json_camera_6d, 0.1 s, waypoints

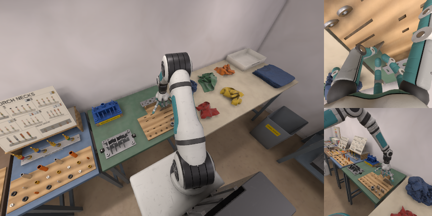R 4 -29 1084, -1 62 78, -58 -64 51, 18, tips 0 -17 147, 112 -36 130, 10 14 146, -10 14 146, -113 -37 129. Base. Camera 1733, 0 -62 -79
{"arm": {"position": [0.004, -0.029, 1.084], "rotation": [-0.817, 0.448, -0.363, -0.576, -0.642, 0.506], "gripper": 0.018, "thumb": [0.000, -0.017, 0.147], "index": [0.112, -0.036, 0.130], "middle": [0.010, 0.014, 0.146], "ring": [-0.010, 0.014, 0.146], "little": [-0.113, -0.037, 0.129]}, "base": [0.000, 0.000, 0.000]}

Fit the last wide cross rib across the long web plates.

{"arm": {"position": [0.028, -0.043, 1.103], "rotation": [-0.869, 0.392, -0.303, -0.495, -0.683, 0.536], "gripper": 0.018, "thumb": [0.000, -0.017, 0.147], "index": [0.113, -0.036, 0.129], "middle": [0.010, 0.013, 0.146], "ring": [-0.011, 0.014, 0.147], "little": [-0.114, -0.037, 0.128]}, "base": [0.000, 0.000, 0.001]}
